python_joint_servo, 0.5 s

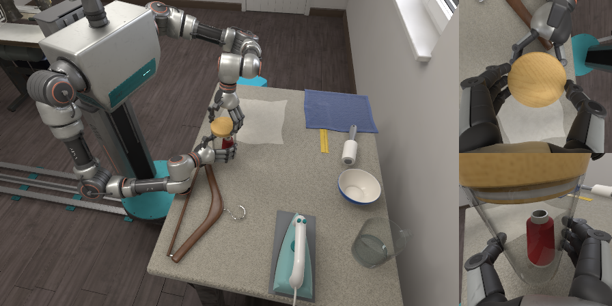R joints 8 15 -28 97 -96 48 -159, 490 48 79, 29 94 -21, 96 -29 0, 93, tips 0 -59 145, 23 50 147, 0 51 146, -23 51 146. L joints 70 28 -65 100 -100 96 -114, 490 53 182, -1 -23 -97, -100 3 0, 92, tips 0 58 144, 23 -47 146, 0 -52 146, -23 -47 146. Torso joints 680. Camera 903 -618 944, -33 56 -76, 88 48 -3
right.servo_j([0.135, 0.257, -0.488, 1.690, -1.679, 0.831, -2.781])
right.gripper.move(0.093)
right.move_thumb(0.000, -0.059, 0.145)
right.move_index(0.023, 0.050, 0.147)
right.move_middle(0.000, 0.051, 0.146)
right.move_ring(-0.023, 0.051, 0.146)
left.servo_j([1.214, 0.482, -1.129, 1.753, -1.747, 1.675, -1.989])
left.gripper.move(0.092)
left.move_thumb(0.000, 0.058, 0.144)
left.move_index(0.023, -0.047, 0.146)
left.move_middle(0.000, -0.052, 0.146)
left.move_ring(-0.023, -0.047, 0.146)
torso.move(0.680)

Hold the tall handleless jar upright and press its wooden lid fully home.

right.servo_j([0.136, 0.260, -0.485, 1.691, -1.675, 0.833, -2.781])
right.gripper.move(0.101)
right.move_thumb(0.000, -0.064, 0.144)
right.move_index(0.023, 0.055, 0.147)
right.move_middle(0.000, 0.056, 0.147)
right.move_ring(-0.023, 0.056, 0.146)
left.servo_j([1.215, 0.481, -1.129, 1.752, -1.745, 1.675, -1.989])
left.gripper.move(0.100)
left.move_thumb(0.000, 0.062, 0.144)
left.move_index(0.023, -0.051, 0.147)
left.move_middle(0.000, -0.056, 0.147)
left.move_ring(-0.023, -0.051, 0.147)
